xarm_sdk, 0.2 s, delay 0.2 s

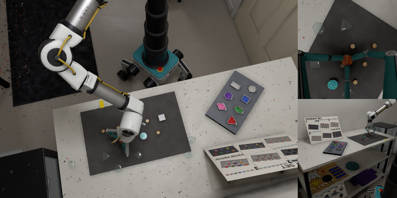R 320 -622 17, -11 -21 -97, -80 59 -3, 27, tips 0 -19 167, 17 10 167, -19 10 167. Base. Camera 544 -661 1242, -21 22 -95, 74 67 -1
arm.set_servo_cartesian([319.6, -621.8, 17.0, -178.1, -13.5, -126.8])
arm.set_gripper_position(134)
arm.move_thumb(0.0, -19.0, 166.5)
arm.move_index(17.4, 10.1, 166.6)
arm.move_middle(-18.7, 10.2, 166.8)
base.move(0.0, 0.0, 0.0)

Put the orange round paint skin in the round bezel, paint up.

arm.set_servo_cartesian([412.0, -519.6, 30.0, -179.0, -10.9, -124.4])
arm.set_gripper_position(61)
arm.move_thumb(0.0, -15.5, 164.9)
arm.move_index(13.4, 8.0, 164.6)
arm.move_middle(-14.1, 7.7, 164.3)
base.move(-0.1, 0.3, 0.0)
